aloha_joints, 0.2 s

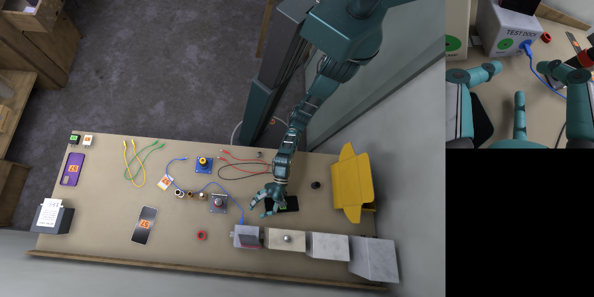R joints 73 1 107 30 -45 74, 218 -498 56, -8 -90 -43, -100 6 6, 59, tips 0 -39 153, 32 19 152, -32 19 152. Torso joints 638. Base. Camera 128 -637 1072, -20 22 -95, 72 69 1
[1.281, 0.012, 1.875, 0.518, -0.788, 1.297, 0.40, 0.000, -0.039, 0.153, 0.032, 0.019, 0.152, -0.032, 0.019, 0.152, 0.638, 0.000, 0.000, 0.000]

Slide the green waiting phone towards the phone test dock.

[1.271, 0.004, 1.952, 0.472, -0.884, 1.394, 0.46, 0.000, -0.044, 0.153, 0.038, 0.023, 0.152, -0.038, 0.022, 0.152, 0.638, 0.000, 0.000, 0.000]
